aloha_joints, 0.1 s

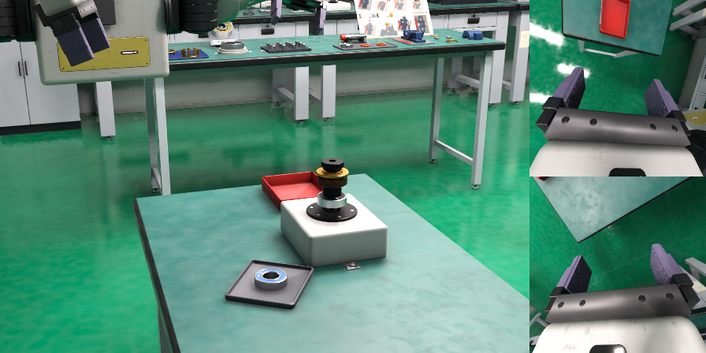R joints 96 23 -72 80 -83 92 -12, 595 -58 352, 9 32 -94, 95 -32 -2, 94. L joints 83 131 -60 143 -60 65 17, 224 429 333, 53 -26 -80, -6 -96 27, 94. Torso joints 298. Base. Camera 1762 -109 521, -91 27 -33, 29 96 -2
[1.451, 2.278, -1.039, 2.502, -1.052, 1.136, 0.289, 1.00, 1.670, 0.405, -1.261, 1.399, -1.444, 1.601, -0.210, 1.00, 0.298, 0.000, 0.000, 0.000]

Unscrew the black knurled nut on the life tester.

[1.450, 2.276, -1.038, 2.502, -1.053, 1.134, 0.291, 1.00, 1.671, 0.404, -1.261, 1.396, -1.445, 1.602, -0.213, 1.00, 0.298, 0.016, -0.001, 0.062]
